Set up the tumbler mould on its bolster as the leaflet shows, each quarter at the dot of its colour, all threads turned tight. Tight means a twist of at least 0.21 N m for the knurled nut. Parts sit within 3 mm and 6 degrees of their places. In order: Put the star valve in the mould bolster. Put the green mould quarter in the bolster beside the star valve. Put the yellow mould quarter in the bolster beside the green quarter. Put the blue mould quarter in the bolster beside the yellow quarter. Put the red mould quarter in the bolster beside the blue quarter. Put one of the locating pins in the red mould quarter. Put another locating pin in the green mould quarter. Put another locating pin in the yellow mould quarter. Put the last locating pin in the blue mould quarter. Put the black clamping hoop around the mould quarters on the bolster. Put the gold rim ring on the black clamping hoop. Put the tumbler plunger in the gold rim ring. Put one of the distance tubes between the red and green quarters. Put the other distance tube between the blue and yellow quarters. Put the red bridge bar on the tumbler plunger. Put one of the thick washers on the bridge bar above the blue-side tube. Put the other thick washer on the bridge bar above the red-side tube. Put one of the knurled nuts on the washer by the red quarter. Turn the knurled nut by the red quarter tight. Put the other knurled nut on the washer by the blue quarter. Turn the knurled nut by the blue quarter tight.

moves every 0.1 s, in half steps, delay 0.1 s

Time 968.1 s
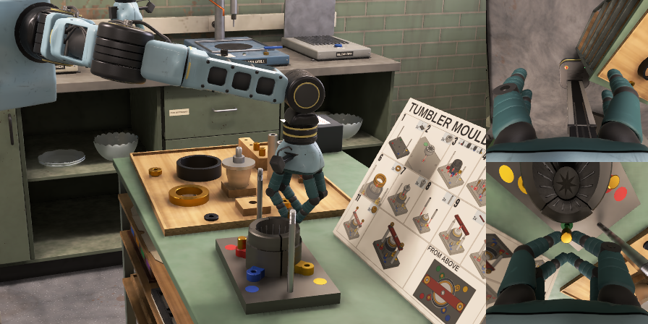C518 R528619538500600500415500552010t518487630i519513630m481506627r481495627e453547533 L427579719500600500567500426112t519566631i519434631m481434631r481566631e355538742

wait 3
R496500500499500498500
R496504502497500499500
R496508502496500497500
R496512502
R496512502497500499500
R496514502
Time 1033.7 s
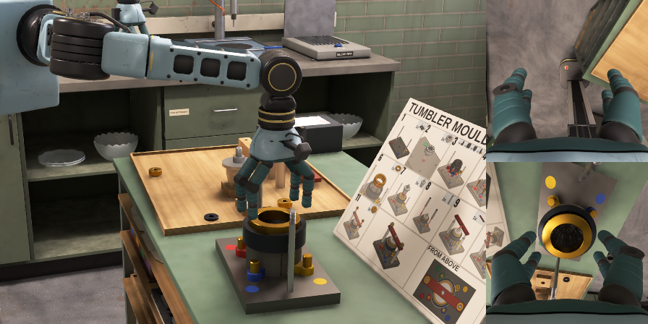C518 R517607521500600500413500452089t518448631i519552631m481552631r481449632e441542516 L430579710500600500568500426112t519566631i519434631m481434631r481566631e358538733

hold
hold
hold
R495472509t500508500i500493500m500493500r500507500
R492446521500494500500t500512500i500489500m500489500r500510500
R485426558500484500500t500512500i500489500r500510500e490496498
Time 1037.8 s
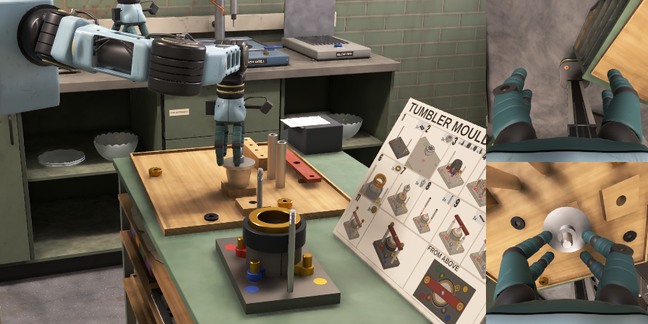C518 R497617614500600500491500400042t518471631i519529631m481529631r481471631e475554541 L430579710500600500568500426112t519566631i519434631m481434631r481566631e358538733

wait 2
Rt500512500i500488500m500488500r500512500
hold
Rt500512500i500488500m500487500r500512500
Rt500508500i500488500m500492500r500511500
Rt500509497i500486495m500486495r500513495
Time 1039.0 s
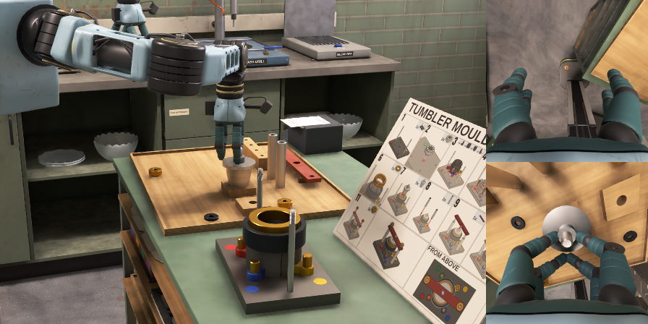C518 R497617614500600500491500400019t518483630i519518631m481505626r481495626e475554541 L430579710500600500568500426112t519566631i519434631m481434631r481566631e358538733

R504446494500504500500t501525489i500465480m500478486r500522487
R529420468502516499500t501521491i500469484m500483490r500517490
R557404438501530497500t500523489i500465480m500479487r500520487
R583400405501544497500t500525488i500462477m500476484r500523485
R601412386499552498500t500526486i500460475m500474482r500524483
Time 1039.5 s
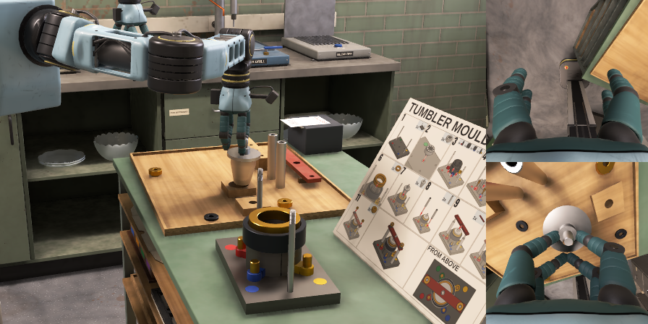C518 R501609610499600500484500401019t519484630i519519631m481505627r481495627e473552538 L430579710500600500568500426112t519566631i519434631m481434631r481566631e358538733

R607426372499558498500
R606438364499560498500
R590442353499564498500
R568442344498566496500e469488468
R538442334496568497500e458488462
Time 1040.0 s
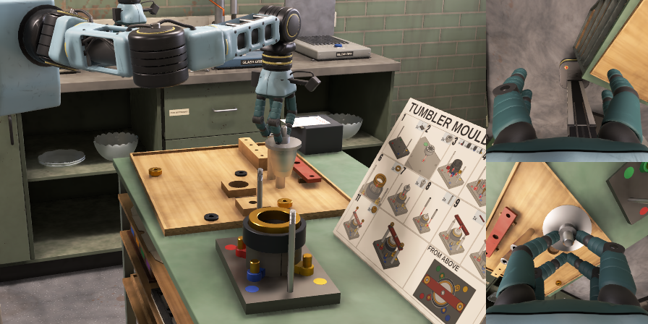C518 R522596586499600501449500414019t519484630i519519631m481505627r481495627e467547532 L431579710500600500568500426112t519566631i519434631m481434631r481566631e358538733

R512442328496568497500e446486457
R484446326497566499500e432486450
R464450327497564499500
R449462332497562499500
R444480340497558499500
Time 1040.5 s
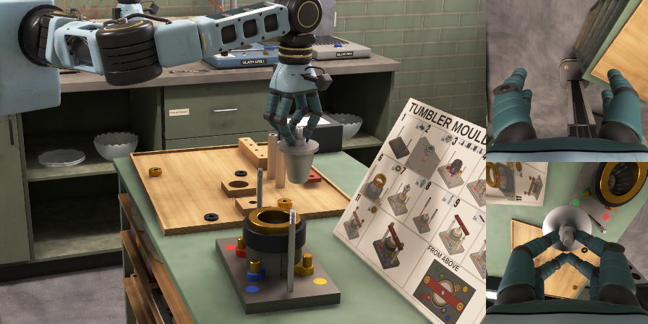C518 R525587553499600501416500445019t519484630i519519631m481505627r481495627e455544523 L430579710500600500568500426112t519566631i519434631m481434631r481566631e358538733

R449508365496548497500
R458532394497538499500
R470546432496524500500
R482546462496514500500
R489530485
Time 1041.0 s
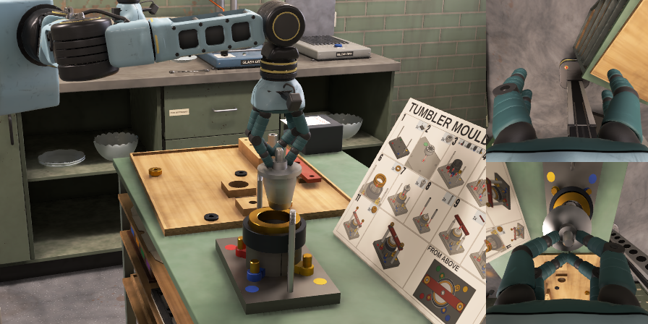C518 R517590527500600502403500474019t519484630i519519631m481505627r481495627e441542516 L430579709500600500568500426112t519566631i519434631m481434631r481566631e358538733

hold
R494498501
hold
hold
hold
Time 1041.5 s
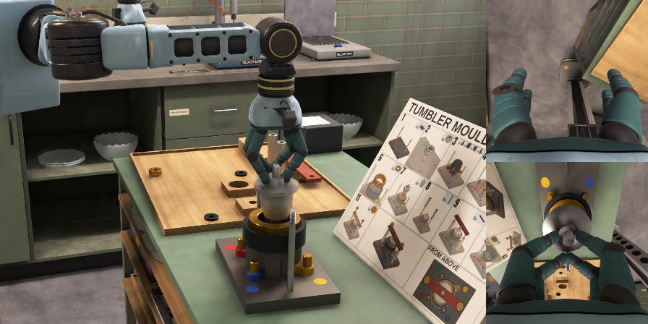C518 R516595525500600500403500477019t519484630i519519631m481505627r481495627e440542516 L430579710500600500568500426112t519566631i519434631m481434631r481566631e358538733

Rt500526487i501460474
hold
R495492503
R495498503496500502500
R495508504493500503500
R495520504493500503500e518508505
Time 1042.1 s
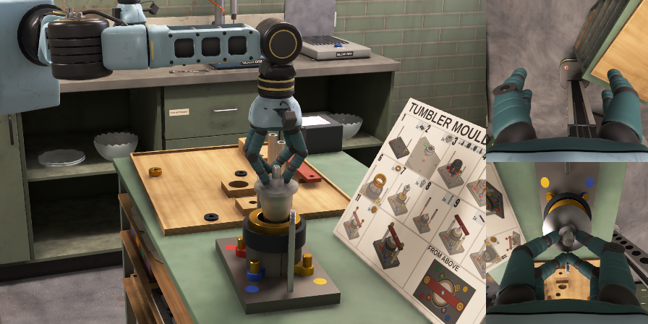C518 R516596525499600500403499477019t519484630i519519631m481505627r481495627e440542516 L430579710500600500568500426112t519566631i519434631m481434631r481566631e358538733

R497528504
R497532504
R496532502
R494528501
R494524501
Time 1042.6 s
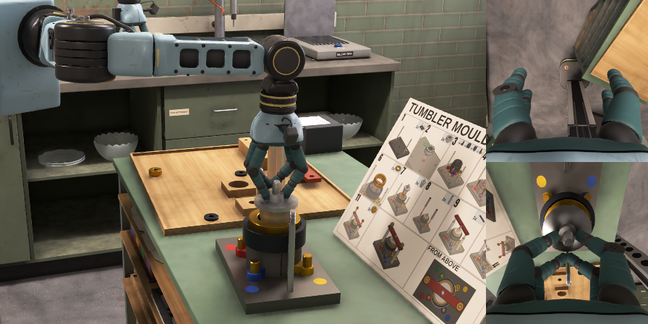C518 R517603526498600498403497477019t519484630i519519631m481505627r481495627e441543516 L430579710500600500568500426112t519566631i519434631m481434631r481566631e358538733

R494520501
R496514502
R496508502t500525488i501460474
R496500502i501459474
R494496501i501459474
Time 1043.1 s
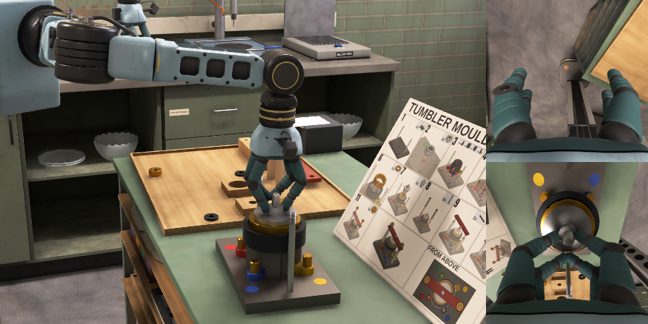C518 R517608526498600498403497477019t519484630i519519631m481505627r481495627e442543516 L430579710500600500568500426112t519566631i519434631m481434631r481566631e358538733

Ri501460473
R496494500497500499500t500526487i501460473
Ri501460474
Ri501460474
Ri501460473
R496498500t500520491i501468482m500480488r500519488
Rt500507498i500488496m500493497r500507497
R496494502t500499500i500501500m500501500r500499500
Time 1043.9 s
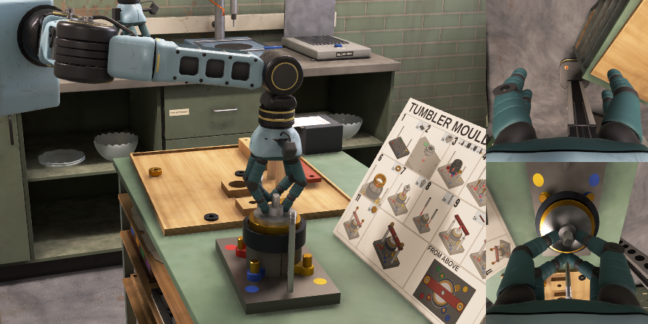C518 R516608526498600497403497477019t519483631i519518631m481505627r481495627e442543516 L430579710500600500568500426112t519566631i519434631m481434631r481566631e358538733

R496472502t500497500i500503500m500503500r500497500
R498446505t500495500i500505500m500505500r500495500
R497418526500496500500t500488500i500511499m500516502r500484502
R497404555500490500500t500491500i500508499m500517503r500483503e513498505
R498418598502482499500t500495500i500505500m500515503r500485503e524506509
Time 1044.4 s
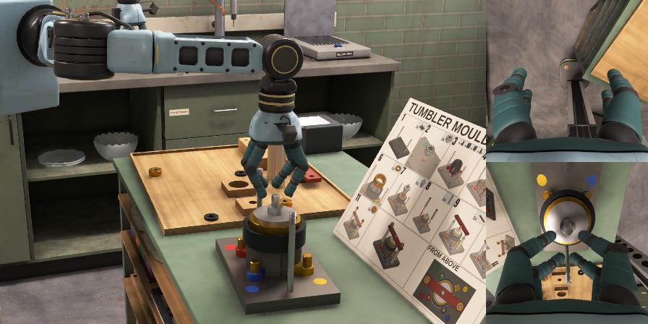C518 R516600527498600497403497476035t519475631i519526631m481514628r481486628e442542516 L430579710500600500568500426112t519566631i519434631m481434631r481566631e358538733

R498442636502476499500m500510502r500490502
R497470661502470499500i500499500
R498488674503468501500i500499500
R497502676503468501500
R497510676503468501500m500501500
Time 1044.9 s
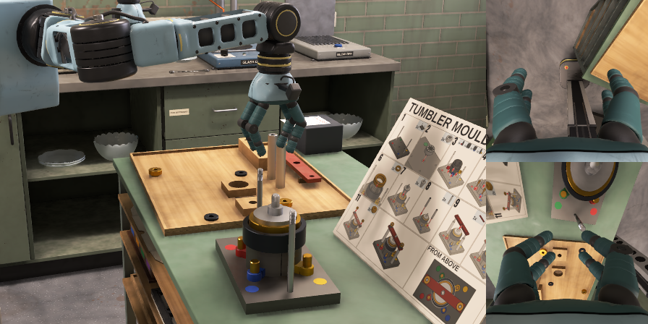C518 R517591555499600497409498459040t519472631i519528631m481527631r481473631e449543519 L430579710500600500568500426112t519566631i519434631m481434631r481566631e358538733

R495516677502468499500
R495518677504468498500
R495520677504468498500
R497522676504468500500
R497524676504468500500r500499500
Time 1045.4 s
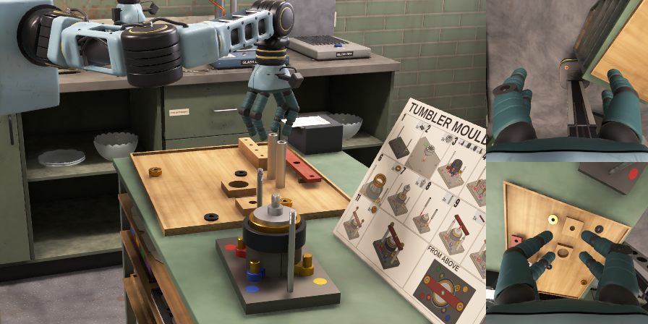C518 R517595589500600497420498441040t519472631i519528631m481528631r481473631e466547531 L430579710500600500568500426112t519566631i519434631m481434631r481566631e358538733

R497524676504468500500
R497526672504468498500e572526623
R496526664504470498500e560522627
R495526644504474498500
R496524622504478498500
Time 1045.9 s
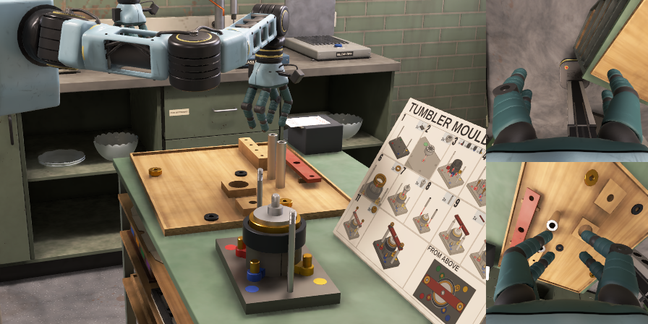C518 R518600622500600499434499425040t519472631i519528631m481528631r481472631e481553553 L430579710500600500568500426112t519566631i519434631m481434631r481566631e358538733

R495524593502484499500
R498524565501488497500
R498516538
hold
R498502505502498499500
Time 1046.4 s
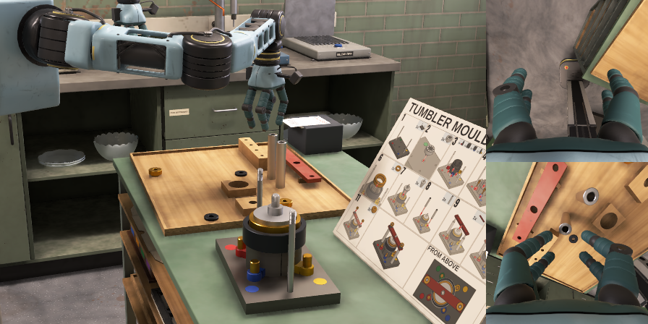C518 R517604638500600499441500419040t519472631i519528631m481528631r481472631e486556568 L430579710500600500568500426112t519566631i519434631m481434631r481566631e358538733

hold
hold
hold
R497520499
R497540499
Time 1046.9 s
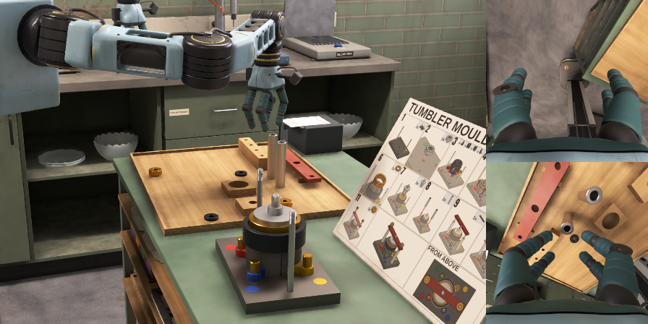C518 R517605638500600500442500419040t519472631i519528631m481528631r481472631e486556568 L430579710500600500568500426112t519566631i519434631m481434631r481566631e358538733

R497556499
R497558499
R497546499
R497530499
R497514499
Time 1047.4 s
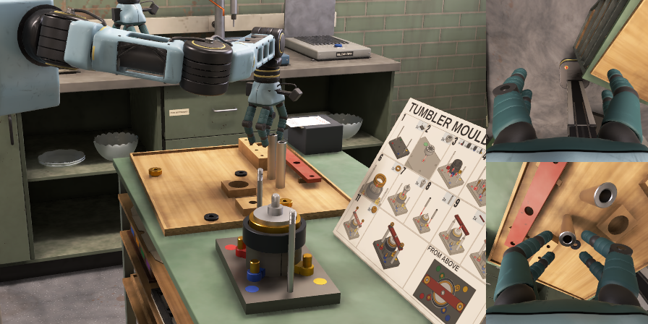C518 R518615638500600500442500419040t519472631i519528631m481528631r481472631e485559568 L430579710500600500568500426112t519566631i519434631m481434631r481566631e358538733

R497506499
hold
hold
hold
Rt500506500i500494500m500494500r500505500
R499498498500502500500t500512500i500488500m500488500r500511500
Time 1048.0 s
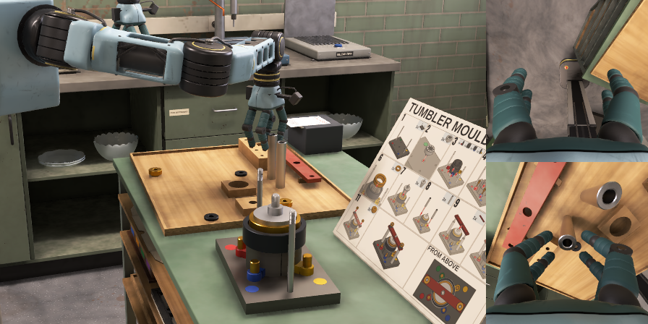C518 R518616638500600500442500419040t519472631i519528631m481528631r481472631e485560568 L430579710500600500568500426112t519566631i519434631m481434631r481566631e358538733

Rt500512500i500488500m500488500r500511500
Rt500511500i500488500m500488500r500511500
Rt500505500i500494500m500495500r500504500
Rt500499500i500500499m500495500r500504500
Rt500501499i500497499m500499500
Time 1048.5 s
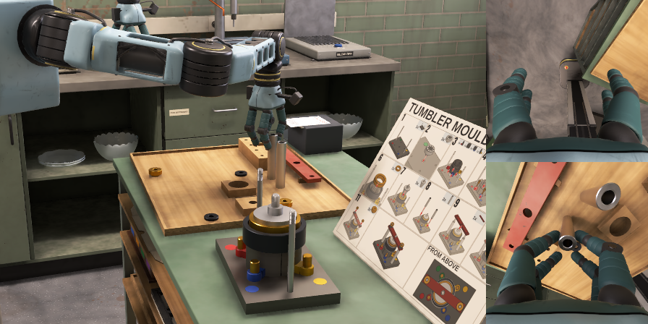C518 R518616638500600500441500419020t519483632i519518632m481513631r481485631e485560568 L430579710500600500568500426112t519566631i519434631m481434631r481566631e358538733

Rt500509497i500487496m500491497r500509497
R497494499t500515495i500478492m500483492r500516493
R497472499t500519492i500473487m500478488r500521489
R496442497i500473487r500516491
R495400494i500472487m500486492
R490366485500504500500r500514493
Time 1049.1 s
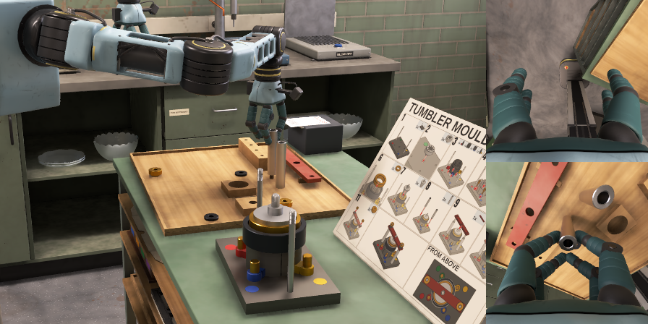C518 R518612638500600500441500419016t519485631i519517632m481504627r481493628e485559568 L430579710500600500568500426112t519566631i519434631m481434631r481566631e358538733

R483344464500508500500
R472342440500514500500
R460364406500522500500
R449394378498530501500
R443428352498536501500
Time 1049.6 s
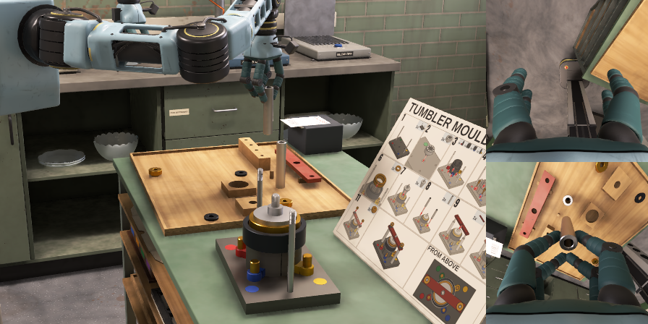C518 R514584628501600501435501424016t519486631i519517632m481504627r481493628e485551562 L430579710500600500568500426112t519566631i519434631m481434631r481566631e358538733

R443452337498540501500
R452468328498542501500
R463476325498542501500
R480478322498542501500
R493478322498542501500e399490408
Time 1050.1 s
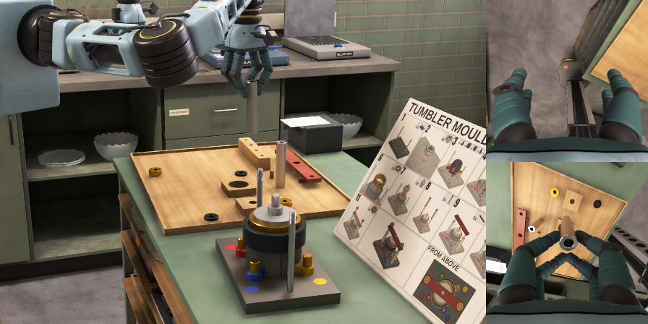C518 R506576600501600501419502442016t519486631i519517632m481504627r481493628e471547536 L430579710500600500568500426112t519566631i519434631m481434631r481566631e358538733

R506480327499542503500e403490426
R516484333499540503500e414484444
R519490349498536501500e422468457
R518496370496530500500e435456471
R513502401497524499500e447452481
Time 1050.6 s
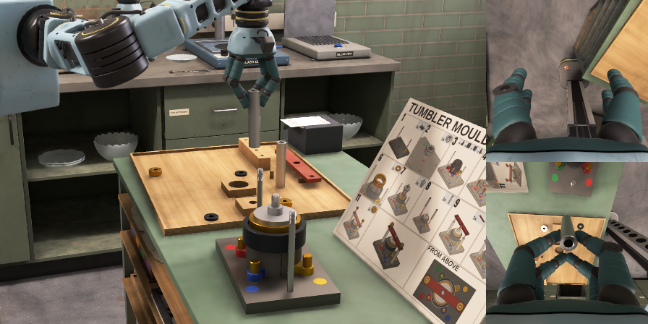C518 R508573564500600501405500468016t519486631i519517632m481504627r481493628e451544520 L430579710500600500568500426112t519566631i519434631m481434631r481566631e358538733

R509508430497516499500e462458489
R505508460497510499500
hold
hold
R496498497
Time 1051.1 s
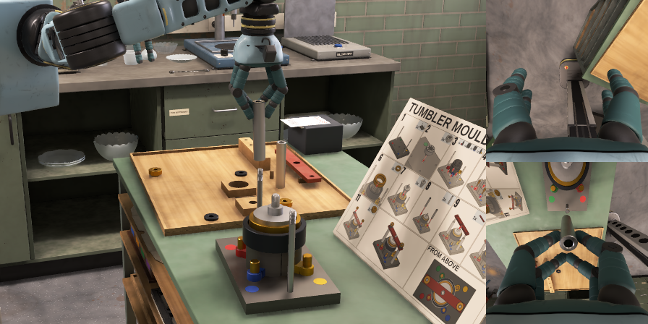C518 R510575553500600500403500477016t519486631i519517632m481504627r481493628e444537518 L430579710500600500568500426112t519566631i519434631m481434631r481566631e358538733

hold
hold
hold
hold
hold
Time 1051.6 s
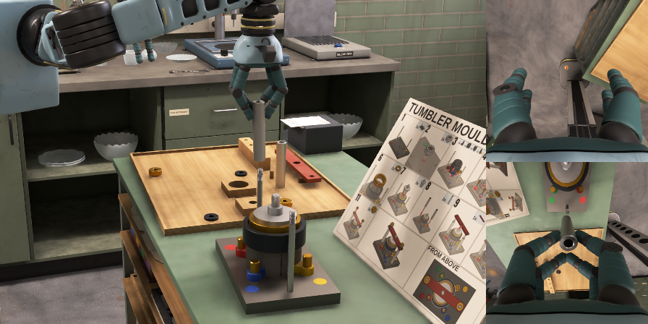C518 R510575553500600500403500477016t519486631i519517632m481504627r481493628e443537518 L430579710500600500568500426112t519566631i519434631m481434631r481566631e358538733

hold
R494496501
hold
hold
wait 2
R499498498
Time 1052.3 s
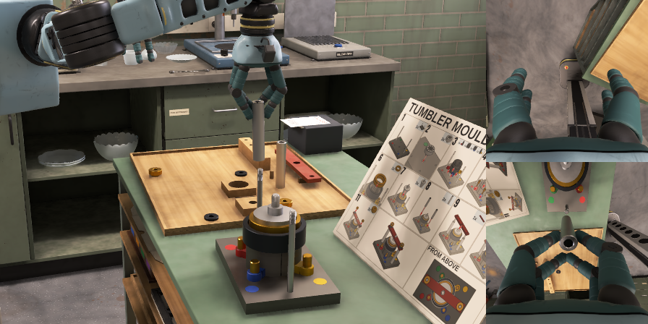C518 R509575553500600500403500477016t519486631i519517632m481504627r481493628e443537518 L430579710500600500568500426112t519566631i519434631m481434631r481566631e358538733

R499500494499500503500t500516493i500472486
R502500490498500505500e510490506
R501502488496500506500e507488506
R500502487e504488505
R500502487e496486502
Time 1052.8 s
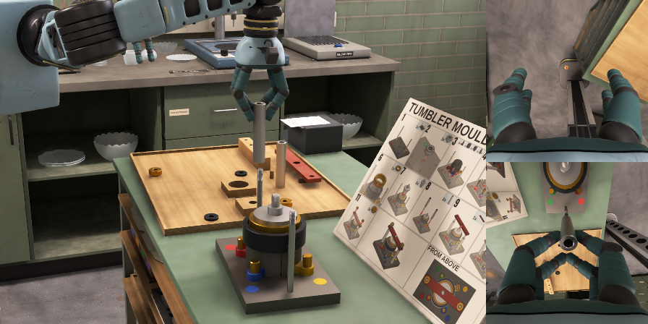C518 R510576551497600499403497477016t519485631i519517632m481504627r481493628e444536518 L430579710500600500568500426112t519566631i519434631m481434631r481566631e358538733

R498504487
R498506490499500498500
R496510495
R495510498
R496512500
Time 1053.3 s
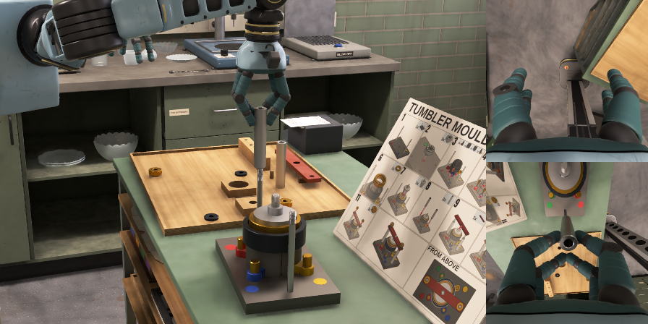C518 R510577549497600498403497477016t519485631i519517632m481504627r481493628e443534518 L430579710500600500568500426112t519566631i519434631m481434631r481566631e358538733

R496510502
R496508500
hold
R497500499
hold
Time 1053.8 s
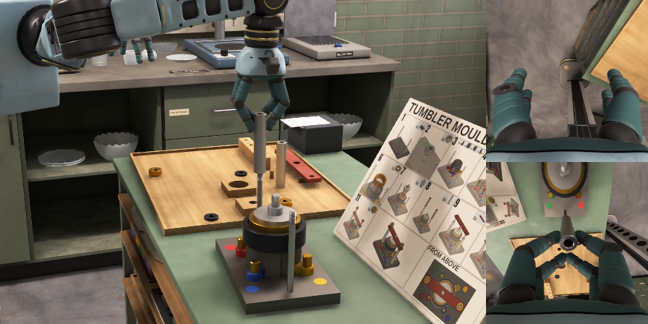C518 R510580549497600498403497477016t519485631i519517632m481504627r481493628e442534518 L430579710500600500568500426112t519566631i519434631m481434631r481566631e358538733

hold
hold
R496512502
R496530500
R496554500
R496572500
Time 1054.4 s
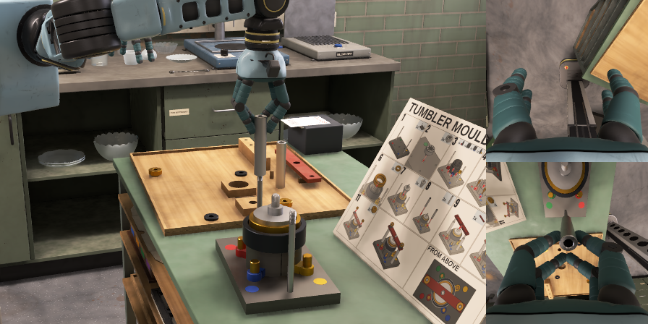C518 R511581549497600498403497477016t519485631i519517632m481504627r481493628e442534518 L430579710500600500568500426112t519566631i519434631m481434631r481566631e358538733

R496590500
R496600500
R496602500e509514500
R496596500
R496580500
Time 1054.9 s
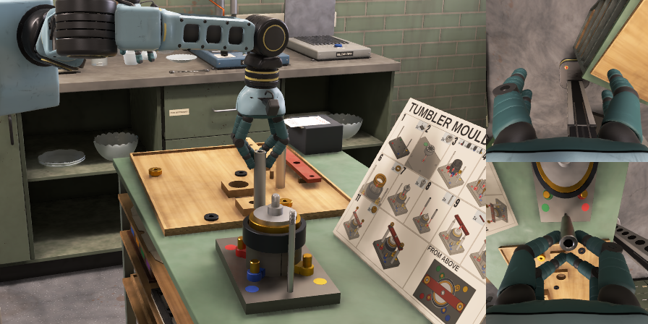C518 R511599549497600498403497477016t519485631i519517632m481504627r481493628e443535518 L430579710500600500568500426112t519566631i519434631m481434631r481566631e358538733

R496562500
R496542502
R496528502
hold
R496506500
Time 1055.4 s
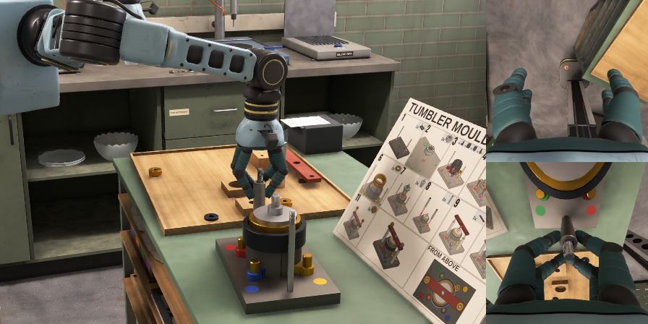C518 R511612549497600498403497477016t519485631i519517632m481504627r481493628e445537518 L430579710500600500568500426112t519566631i519434631m481434631r481566631e358538733

hold
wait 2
R496498500t500512496i500478490m500489495r500511495
R496494500t500504498i500492497m500496498r500504498
R496472500t500499500i500501500m500501500r500499500
R497448508t500497500i500503500m500503500r500497500
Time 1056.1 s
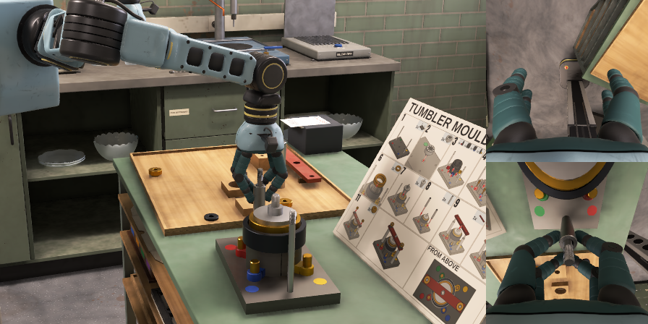C518 R510613549497600498403497477016t519485631i519517632m481505628r481493628e445537518 L430579710500600500568500426112t519566631i519434631m481434631r481566631e358538733

R504436542500498500500t500496500i500505500m500505500r500495500
R511440583500494500500t500487500i500513499m500517502r500485502
R520458626502490499500t500489500i500511499m500518503r500484503
R526474654502488499500t500493499i500506499m500516502r500486502
R527486669502488499500m500510501r500491501
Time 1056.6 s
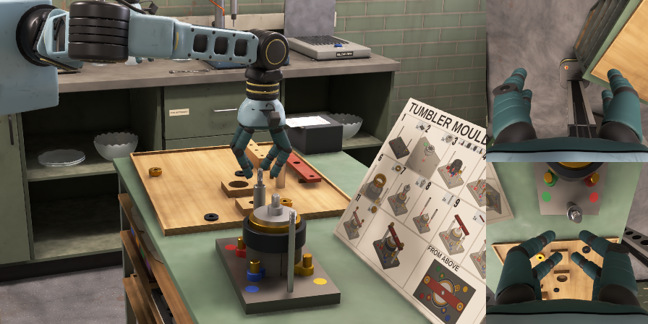C518 R512603559498600498403497475038t519474631i519527632m481517630r481482630e449537520 L430579710500600500568500426112t519566631i519434631m481434631r481566631e358538733

R528492675501488497500i500499500
R526494676503488496500t500500501
R524496677503486496500t500500501r500498501
R524498672503486496500
R523502666503488496500e581560623
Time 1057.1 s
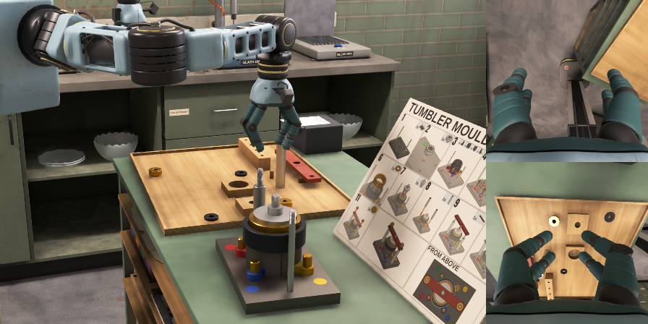C518 R518602592499600499406498466041t519472631i519528631m481527631r481473631e470549535 L430579710500600500568500426112t519566631i519434631m481434631r481566631e358538733

R521506647503490496500e565540619
R518508627503490496500m500501501e549530607
R512512596e535520588
R508514567501494497500
R503512539
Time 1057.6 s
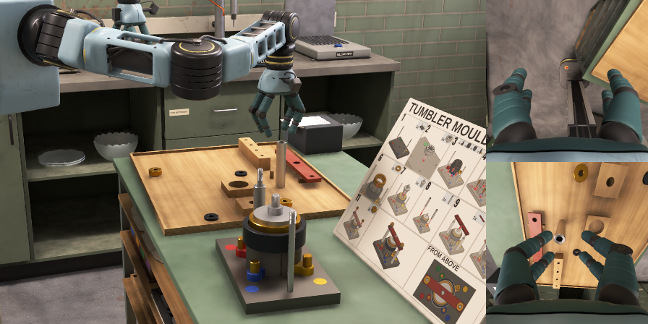C518 R523603621500600500408499460040t519472631i519528631m481528631r481472631e482558556 L430579710500600500568500426112t519566631i519434631m481434631r481566631e358538733

hold
R499502507
hold
hold
hold
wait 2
